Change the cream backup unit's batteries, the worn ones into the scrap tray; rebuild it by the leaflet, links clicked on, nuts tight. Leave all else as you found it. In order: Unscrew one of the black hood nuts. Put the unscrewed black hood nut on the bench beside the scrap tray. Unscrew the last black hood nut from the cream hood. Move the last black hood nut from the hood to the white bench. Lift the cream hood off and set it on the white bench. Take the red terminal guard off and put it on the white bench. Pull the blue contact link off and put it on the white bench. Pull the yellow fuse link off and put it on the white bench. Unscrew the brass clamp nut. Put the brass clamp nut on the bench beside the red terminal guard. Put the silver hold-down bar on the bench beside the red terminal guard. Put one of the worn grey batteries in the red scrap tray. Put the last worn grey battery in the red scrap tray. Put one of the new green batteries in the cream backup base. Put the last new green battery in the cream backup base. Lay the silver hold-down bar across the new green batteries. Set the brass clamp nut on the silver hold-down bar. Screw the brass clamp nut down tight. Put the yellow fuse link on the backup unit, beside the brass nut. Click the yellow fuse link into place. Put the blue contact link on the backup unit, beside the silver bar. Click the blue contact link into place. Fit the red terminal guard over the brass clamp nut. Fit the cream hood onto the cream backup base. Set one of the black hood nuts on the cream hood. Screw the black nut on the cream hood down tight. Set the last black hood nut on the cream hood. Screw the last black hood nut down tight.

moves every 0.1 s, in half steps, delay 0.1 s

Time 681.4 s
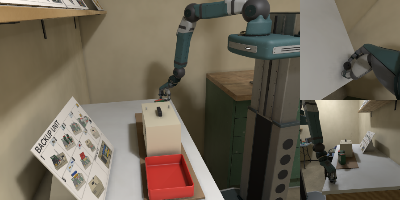C521 R516647632502600502427500568024t516520624i515575625m506544571e556509597

Rt499500500i500499500
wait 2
R500494500
R500488500
R500486500
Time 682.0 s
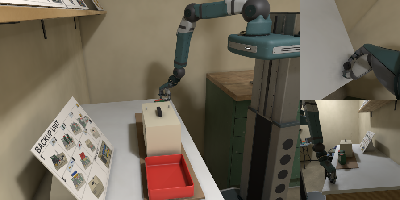C521 R516646632502600502427500568023t515520624i515574625m506543574e556509597

R502486500
hold
R500496500
hold
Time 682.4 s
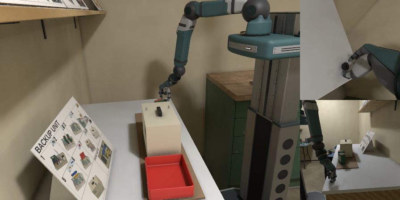C521 R517644632502600502427500568023t515520624i515574625m506543574e556506597

hold
Rt500499500i500502500m500500501
Rt500492502i501509502m499501510
Rt500481502i502517502m498513534
Rt500473499i502525499m497544547
Rt500476497i502522497m498558538
